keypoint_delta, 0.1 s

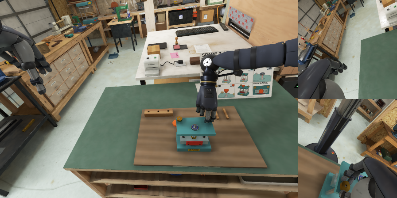R 194 476 404, 0 100 1, -26 1 -97, 17, tips 14 31 124, 24 62 125, 6 64 125, -10 40 62, -21 40 56. L -287 149 300, 0 100 0, 44 0 -90, 96, tips 15 12 123, 21 -106 124, 4 -106 125, -13 -107 122, -28 -104 102. Base. Camera 646, -9 64 76, 99 13 0

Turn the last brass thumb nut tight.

R501500500505501479494500519t502511497i499493498m500495498r500501497l500500498 L500500500 B500500500
